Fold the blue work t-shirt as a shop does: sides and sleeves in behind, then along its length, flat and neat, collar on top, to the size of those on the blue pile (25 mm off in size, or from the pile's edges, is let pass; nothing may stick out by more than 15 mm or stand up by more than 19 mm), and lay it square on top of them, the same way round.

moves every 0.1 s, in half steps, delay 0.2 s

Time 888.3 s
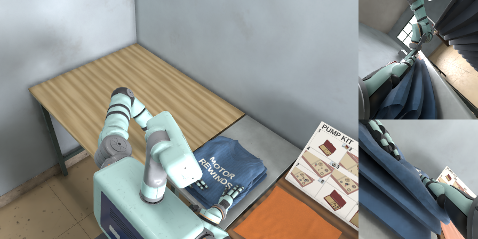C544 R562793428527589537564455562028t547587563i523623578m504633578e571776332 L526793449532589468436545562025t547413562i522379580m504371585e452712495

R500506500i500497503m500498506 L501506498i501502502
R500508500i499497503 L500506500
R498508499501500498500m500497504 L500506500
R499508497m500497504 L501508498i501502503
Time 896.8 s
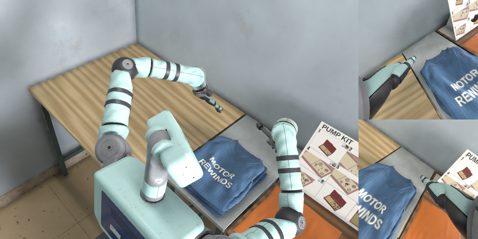C544 R591738449454588490568542560024t546587563i522621581m504628585e596727374 L540737501494587451433460438023t546413563i522381584m504372586e458671487

R505490503498500504500 L501488507496492505500e512510504
R504490502498500504500 L499490506496494503500
R503492499 L501492503499496502500
R502492496 L500494500499496502500
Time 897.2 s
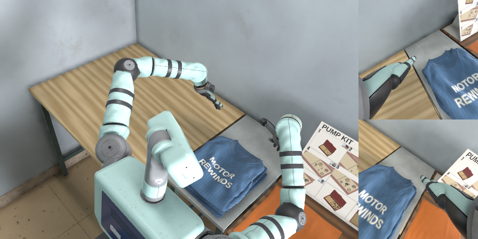C544 R592736450451587488566545559024t546587563i522621581m504628585e595725376 L541735503494585448438456435023t546413563i522381584m504372586e459672487

R502494496500500500500 L498496499
hold
hold
hold
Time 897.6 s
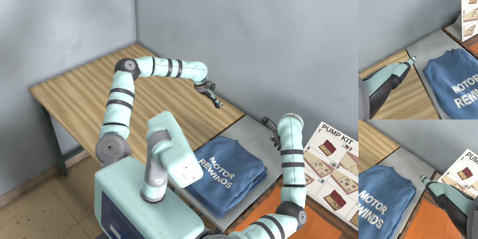C544 R593735450451586488566546559024t546587563i522621581m504628585e595724376 L541735504495585447440455434023t546413563i522381584m504372586e459672487

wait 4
R497498496
R495500496501500498500
R495502493504500495500
R493504492505498494500
R490510488506498492500
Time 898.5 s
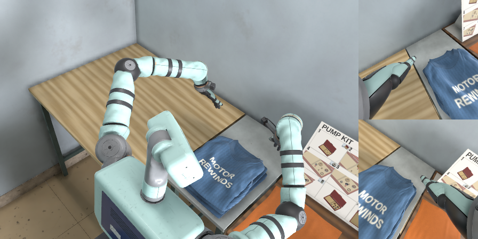C544 R593736449452587489567544560024t546587563i522621581m504628585e596725376 L541735504495585447440455434023t546413563i522381584m504372586e459672487

R488514488509498491500
R486516488510498489500
R484518488511496487500e488544488
R483524485512496486500e485552486
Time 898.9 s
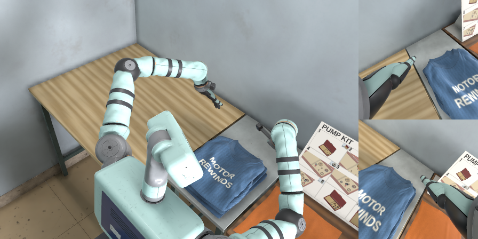C544 R590740448459591494569535563024t546587563i522621581m504628585e596731372 L541735504495585447440455434023t546413563i522381584m504372586e459672487

R481528484512496484500
R478530485515496483500
R478532485515496483500
R478536485515494483500
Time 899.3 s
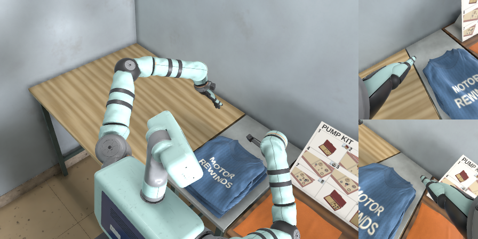C544 R587746446469595501570522568024t546587563i522621581m504628585e593740369 L541735504495585447440455434023t546413563i522381584m504372586e460672487

R477538484516494481500
R476538486516498481500
R478540487516500481500
R479542488518502482500
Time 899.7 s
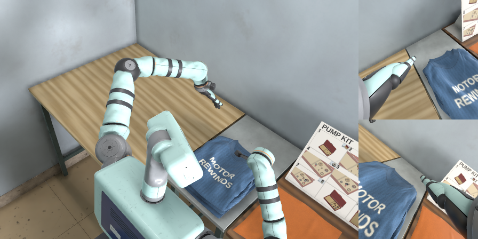C544 R583754443483598513570503572024t546587563i522621581m504628585e589753363 L541735504495585447440455434023t546413563i522381584m504372586e460672487

R479542488517502484500
R478542489515502483500
R480542490514502485500
R482540491515502487500
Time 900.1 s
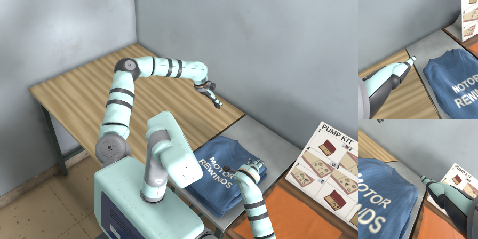C544 R579764441497597525570484570024t546587563i522621581m504628585e584763353 L541735504495585447440455434023t546413563i522381584m504372586e460672487

R484536492513502486500
R484532492512502488500
R486528493512502490500
R489522495508502493500
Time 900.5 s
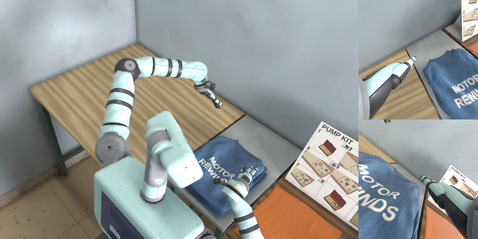C544 R575774440508593537568468566024t546587563i522621581m504628585e580769343 L541735504495585447440455434023t546413563i522381584m504372586e460672487

R493518496505500494500
R495512496504500495500
R497506496
R496500498503500499500
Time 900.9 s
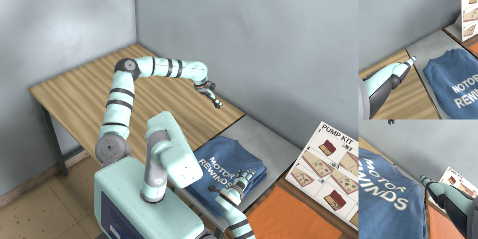C544 R573779440513590541567461563024t546587563i522621581m504628585e578771340 L541735504495585447440455434023t546413563i522381584m504372586e460672487

R499498497
L499496497
hold
hold
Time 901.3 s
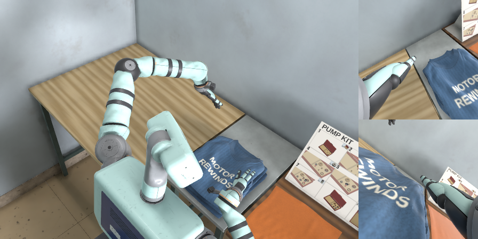C544 R573779439514590542567460563024t546587563i522621581m504628585e578771340 L541735504495585447440455434023t546413563i522381584m504372586e460672487

R498500499
R498502499
R501504498
R501508498
R499508497
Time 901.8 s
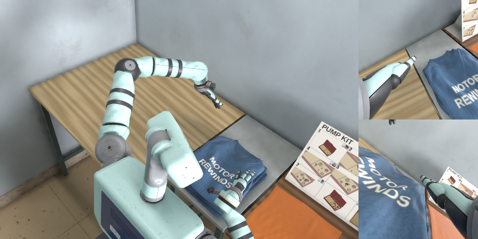C544 R573780440514590542567460563024t546587563i522621581m504628585e578771339 L541735504495585447440455434023t546413563i522381584m504372586e460672487

R499508497
R500508500
R500508500
R499508497
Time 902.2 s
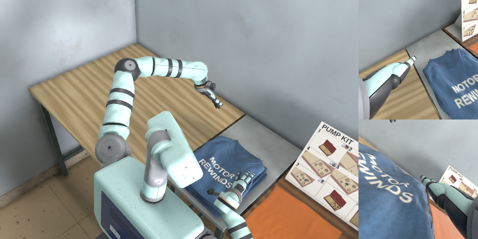C544 R573782440514590542567460563024t546587563i522621581m504628585e578771339 L541735504495585447440455434023t546413563i522381584m504372586e460672487

R499508497
R501508498
R501508498e506494501
R499508497
